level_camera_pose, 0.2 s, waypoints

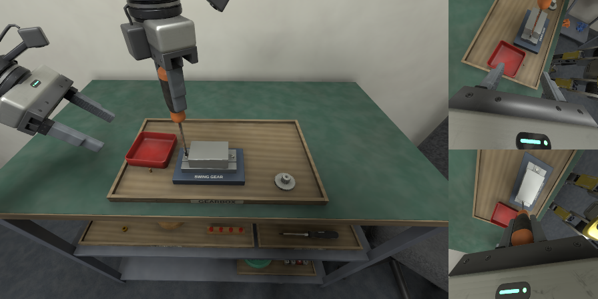R -85 179 291, 0 100 0, 58 0 -81, 29. L -233 238 281, 65 75 10, 15 0 -99, 75. Base. Head 3 46. Camera 377, 0 72 69, 100 0 0
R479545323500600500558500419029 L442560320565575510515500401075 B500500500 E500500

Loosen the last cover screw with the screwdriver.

R479546323500600500580500440019
